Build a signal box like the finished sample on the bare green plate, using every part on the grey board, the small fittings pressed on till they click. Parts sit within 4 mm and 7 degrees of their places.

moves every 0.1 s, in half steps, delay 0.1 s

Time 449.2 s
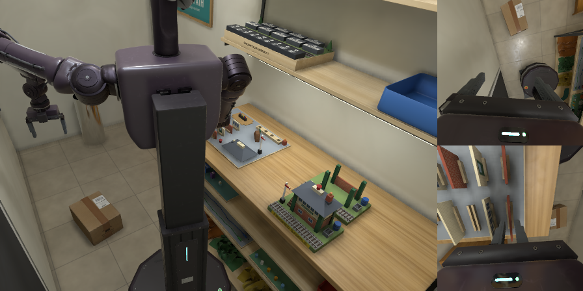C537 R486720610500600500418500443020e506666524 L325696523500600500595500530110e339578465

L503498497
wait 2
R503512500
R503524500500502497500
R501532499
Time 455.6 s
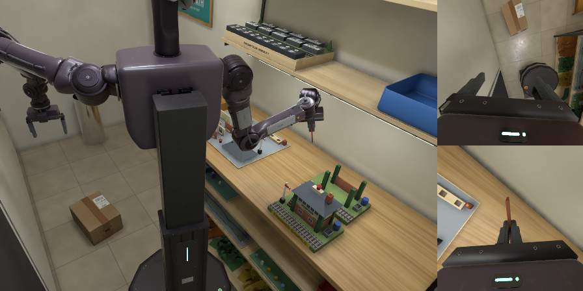C537 R625696547534592518594468487004e536673500 L325696523500600500595500530110e339578465

R545494404482472489500
R541492403479470489500
R534492398478472493500
R527494396477472499500
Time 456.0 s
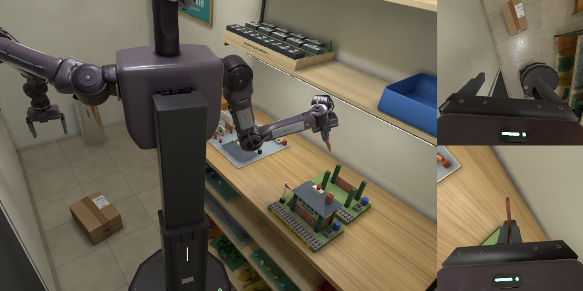C537 R633695528536592513592462510004e539672498 L325696523500600500595500530110e339578465

R521496396477472505500
R514496397478474512500
R507496398479474519500e536480530
R500498400482474522500e535482514
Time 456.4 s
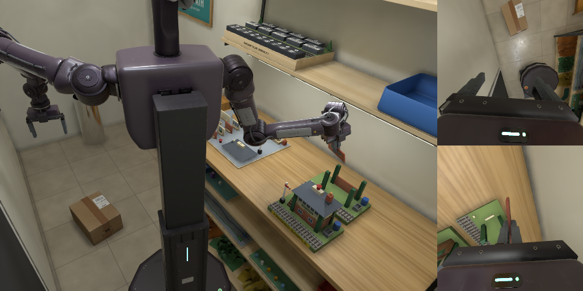C537 R636694506527596505590473535004e546668505 L325696523500600500595500530110e339578466

R496500401486476523500e533486497
R491502405489478524500e529490481
R488506413492480524500e524492473
R489508429496482520500e518496470
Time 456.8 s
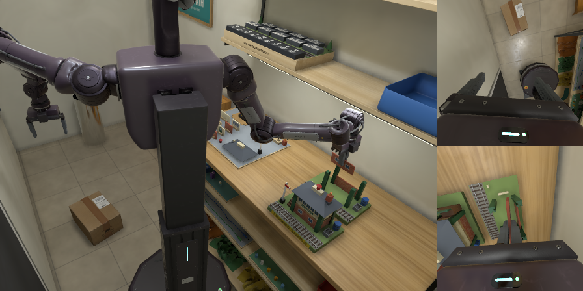C537 R635695483507600500584494554004e553665502 L325696522500600500595500530110e339578466

R491508449499488514500e511500474
R493508466498492510500e505500482
R495506480500496506500e501502486
R499504490500498503500
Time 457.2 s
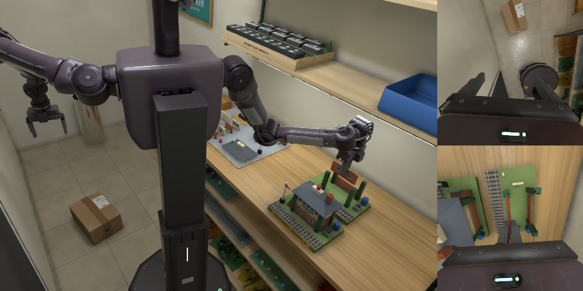C537 R633697477500600500581500559004e554665498 L325696523500600500595500530110e339578466

hold
hold
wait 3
R497500497
hold
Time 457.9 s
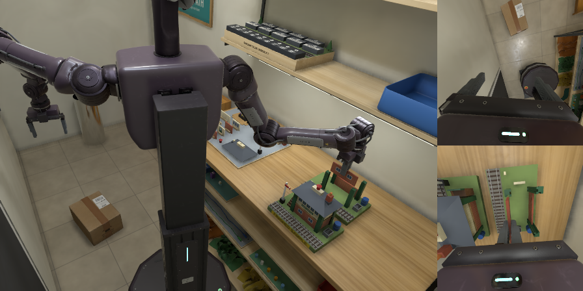C537 R633697477500600500581500559004e554665497 L325696523500600500595500530110e339578466

hold
hold
R500504500
R500506500
R500508500503500500500e492506494
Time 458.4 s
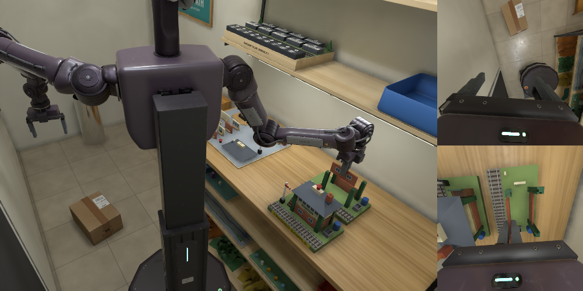C537 R633698477500600500581500559004e554666497 L325696523500600500595500530110e339578466

R500506500e490506493
hold
hold
R501500499
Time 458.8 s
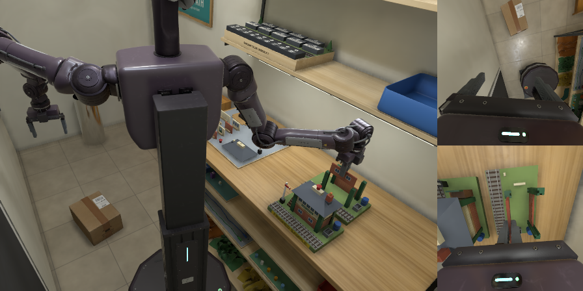C537 R633699477500600501581499559004e552666496 L325696523500600500595500530110e339578466

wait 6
R500502497
R500504497
R500506497
R500504497e492506491
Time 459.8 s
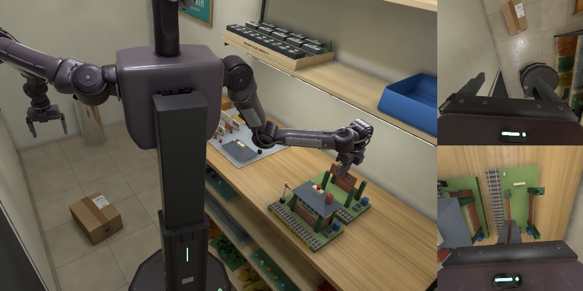C537 R633700477500600501581499559004e552667496 L325696523500600500595500530110e339578466

R499504499
R499506499
R500508500
R500508497
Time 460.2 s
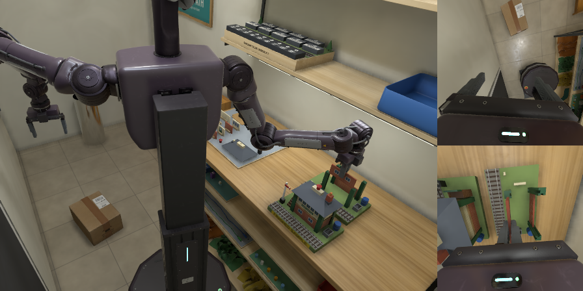C537 R633701477500600501581499559004e551668494 L325696523500600500595500530110e339578466

hold
hold
R501500499
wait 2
R500510497
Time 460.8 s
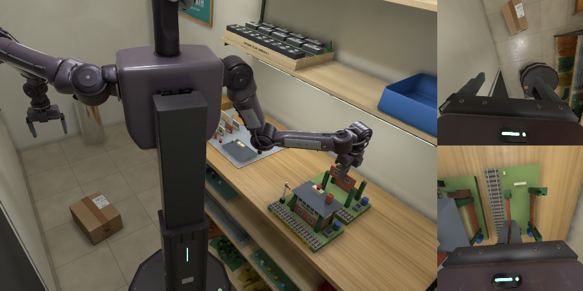C537 R633702477500600501581499559004e551668494 L325696523500600500595500530110e339578466

R500526497
R500544497
R499558499
R499564499500500500500
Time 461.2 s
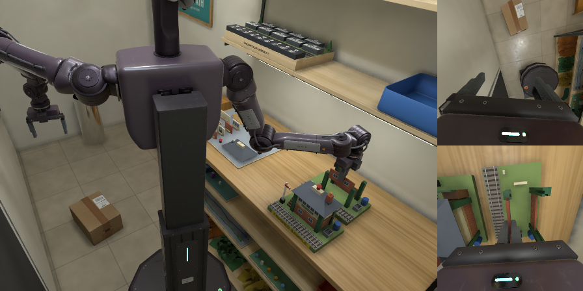C537 R633709477500600501581500559004e549669490 L325696523500600500595500530110e339578466

R501564499
R501556499
R500542497
R499526499
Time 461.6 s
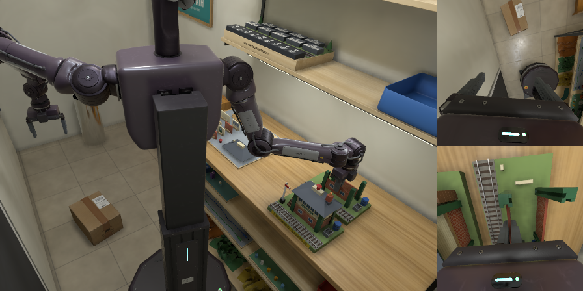C537 R633723477499600501581500559004e547670485 L325696523500600500595500530110e339578466

R500514500
R500506500
R500502497
hold
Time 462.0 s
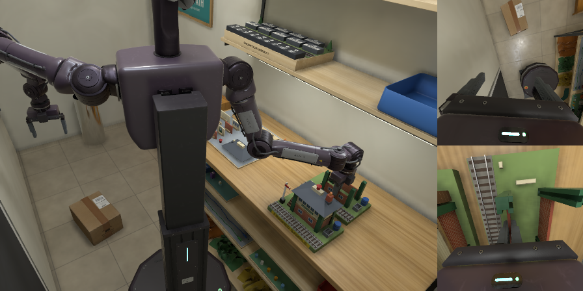C537 R633725477500600501581500559004e547670484 L325696523500600500595500530110e339578466

hold
R501502499500500500516
hold
hold
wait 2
